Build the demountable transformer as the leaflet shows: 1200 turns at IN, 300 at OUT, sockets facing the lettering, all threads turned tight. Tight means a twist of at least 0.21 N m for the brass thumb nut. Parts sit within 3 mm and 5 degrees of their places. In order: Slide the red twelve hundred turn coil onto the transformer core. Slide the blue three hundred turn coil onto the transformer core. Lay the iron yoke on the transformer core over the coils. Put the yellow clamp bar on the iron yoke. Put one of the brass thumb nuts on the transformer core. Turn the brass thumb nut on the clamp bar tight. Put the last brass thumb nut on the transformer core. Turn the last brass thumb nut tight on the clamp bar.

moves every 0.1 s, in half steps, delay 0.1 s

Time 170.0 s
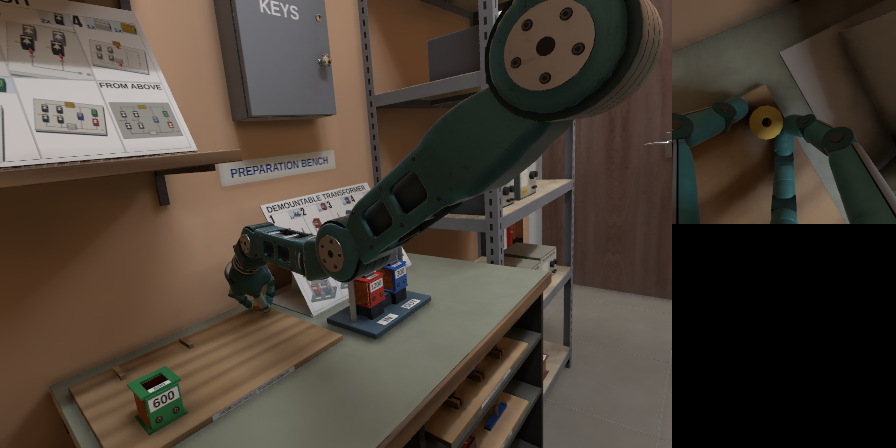C512 R447591469511583555598501480023t500456653i507504654m493504654e502539385

Rt500505500
Rt500505500
Rt500505500
Rt500502499i495497497m505497497
Rt500505498i490494494m510494494
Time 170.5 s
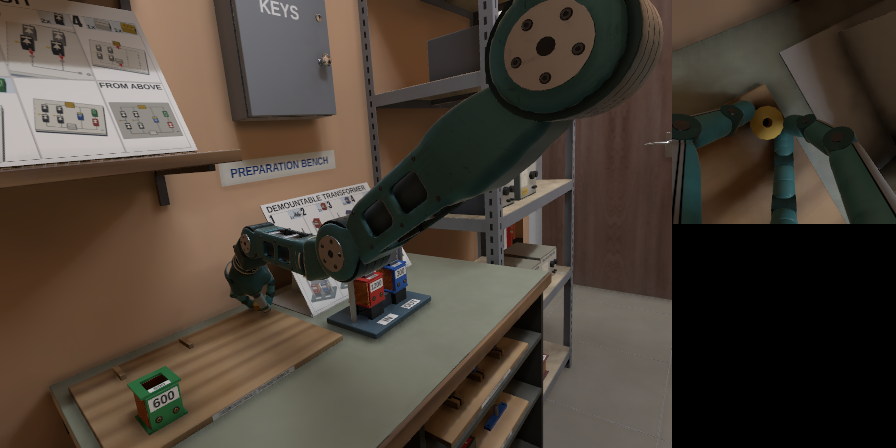C512 R447591469511583555598501480019t500462653i507504654m493504654e502539385

Rt500509497i486492491m514492491
Rt500510497i485491490m515491490
hold
Rt500509498i485491490
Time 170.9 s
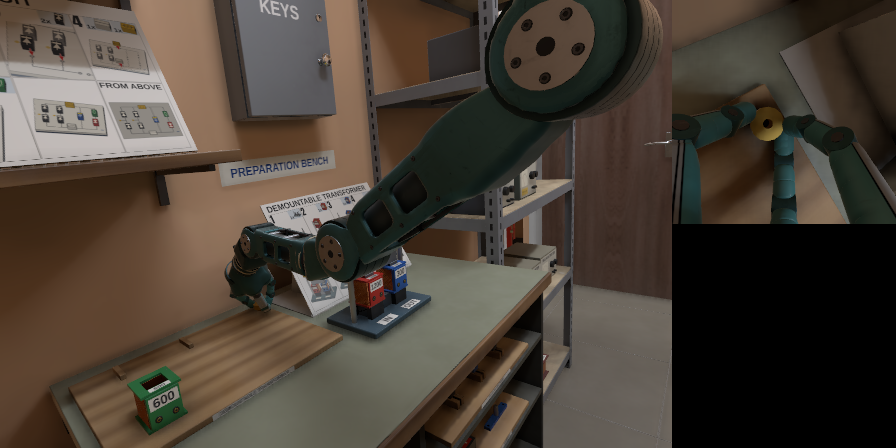C512 R447591469511583555598500480017t500463652i506504653m494503653e502539385

hold
hold
R500486500
R500476498
R504472497
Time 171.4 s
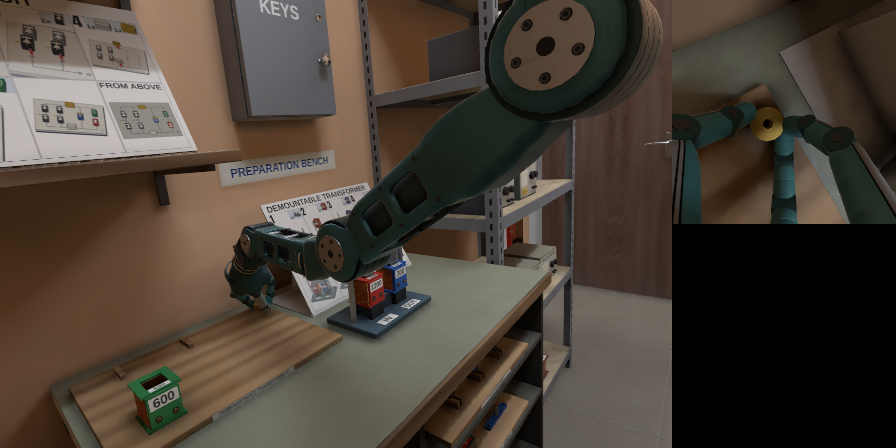C512 R447590469511583555598500480017t500463652i506504653m494503653e502539385

R511474491
R529478477
R547484461t500510497i483490489m517490489
R563490449t500512497i482489488m518489488
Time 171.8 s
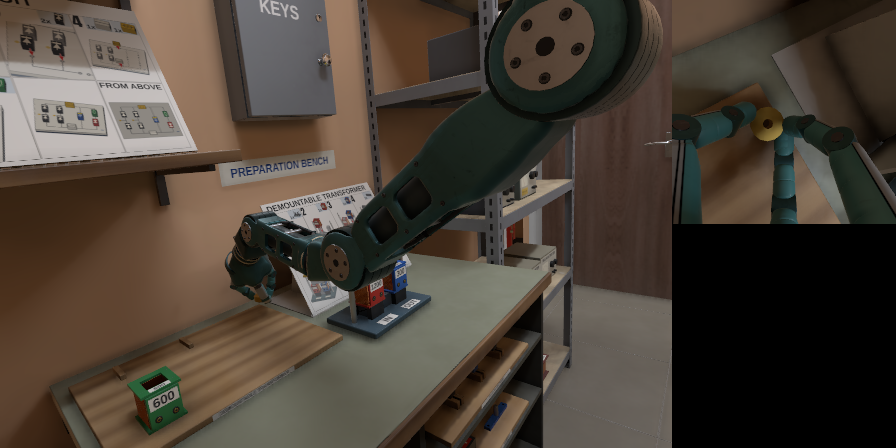C512 R449585466510583555598501480017t500463652i506504653m494503653e505543382

R569494446i481489487m519489487
R571498444
R571500444
R571500444
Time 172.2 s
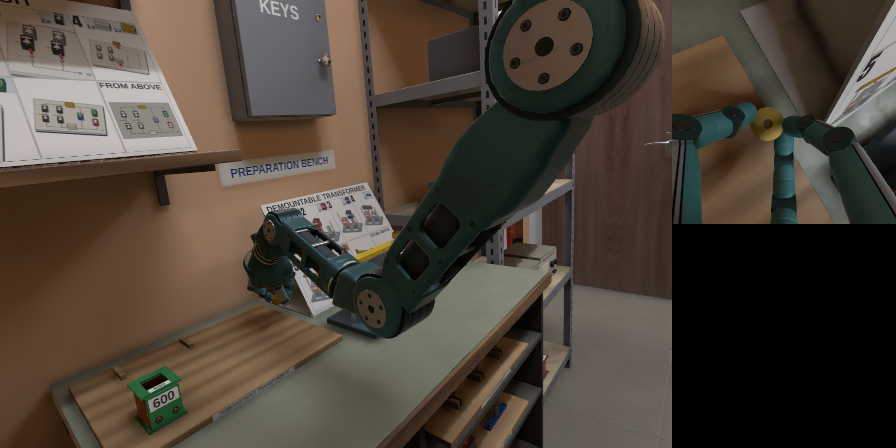C512 R463583455510583555598501481016t500464652i506503653m495503653e515557372

R567500448
R541498465
R516500486
hold
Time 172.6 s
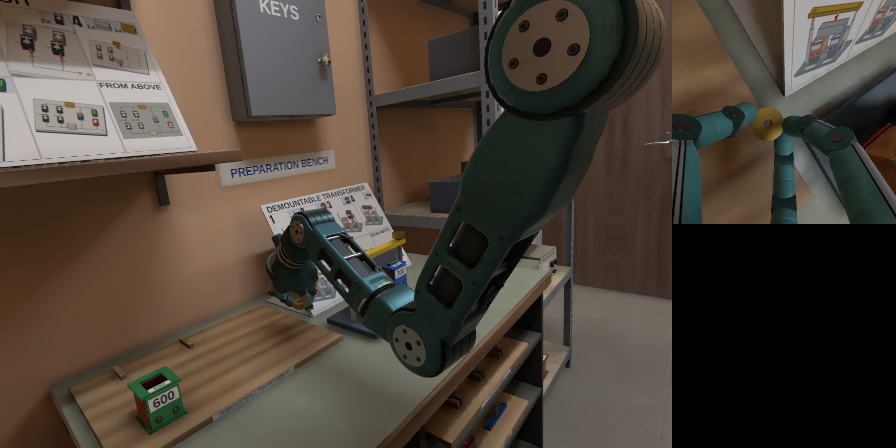C512 R475583445510583556598501481016t500464652i506503653m495503653e524565364

hold
hold
R500498500
R500496500
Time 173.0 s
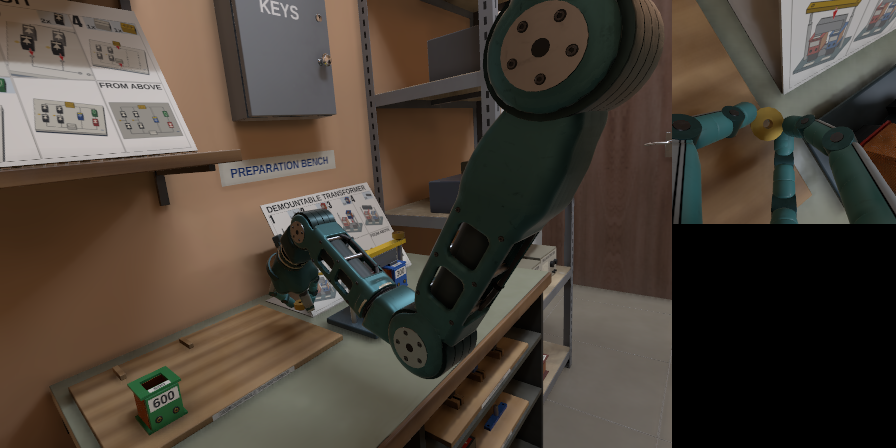C512 R475583445511583555598501480016t500464652i506503653m495503653e524565364

R500490500e498490502
R498478500e500478500
R498466500e500466500
R500458500e500460500
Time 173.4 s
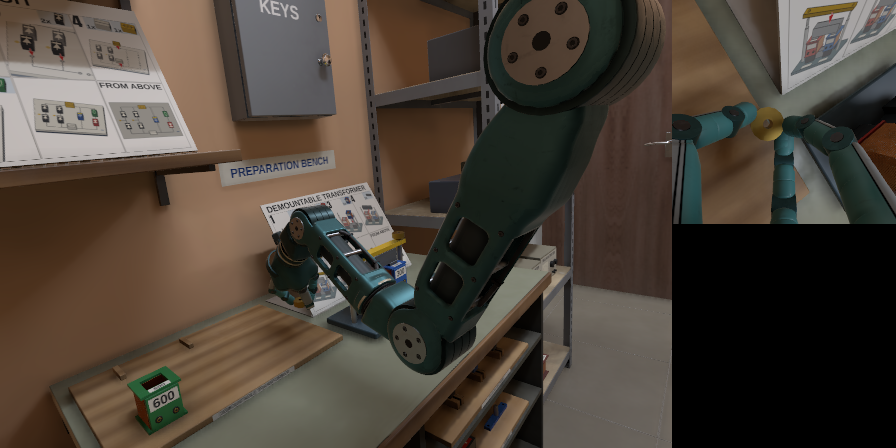C512 R475581445511583555598500480016t500464652i506503653m495503653e524563364

R502450500e498456502
R500446500e498454504
R500450500e498454502
R500454500e500456500
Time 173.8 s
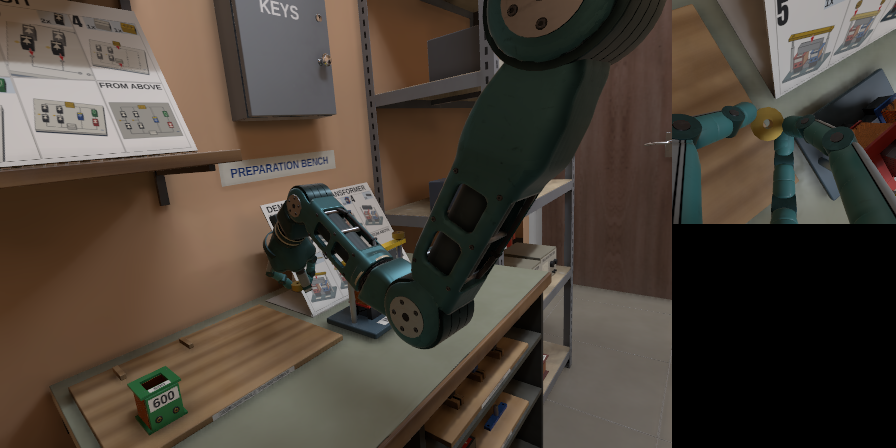C512 R475571445511583555598501480016t500464652i506503653m495503653e524554364

R500456500e500456500
R500456500e500456500
R500456500e500456500
R500458500e500458500
